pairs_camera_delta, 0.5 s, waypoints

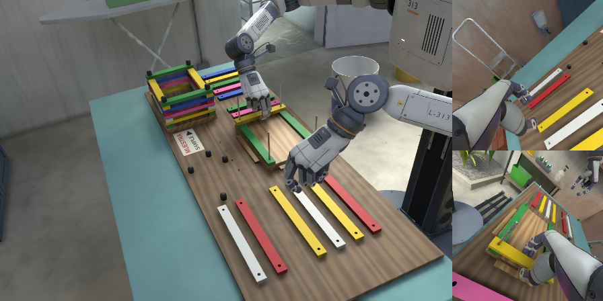R 115 -126 1251, 11 77 63, 36 56 -75, 28, tips 15 24 124, 23 67 126, 6 67 125, -10 42 56, -22 41 51. L 171 65 800, 10 78 62, 96 -25 15, 36, tips 15 -21 124, 24 -72 125, 6 -72 125, -10 -40 66, -21 -39 59. Base. Camera 756, -10 -77 -63

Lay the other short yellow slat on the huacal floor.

R: position x=-3 y=-18 z=-7 grip=+3 thumb thumb_x=+0 thumb_y=+0 thumb_z=+0 index index_x=+0 index_y=+3 index_z=-1 middle middle_x=+0 middle_y=+2 middle_z=+0 ring ring_x=+0 ring_y=-2 ring_z=+7 little little_x=+1 little_y=-2 little_z=+6 | L: position x=+0 y=+0 z=+0 thumb thumb_x=+0 thumb_y=+0 thumb_z=+0 index index_x=+0 index_y=+0 index_z=+1 middle middle_x=+0 middle_y=+0 middle_z=+0 ring ring_x=+0 ring_y=+0 ring_z=+0 little little_x=+0 little_y=+0 little_z=+0
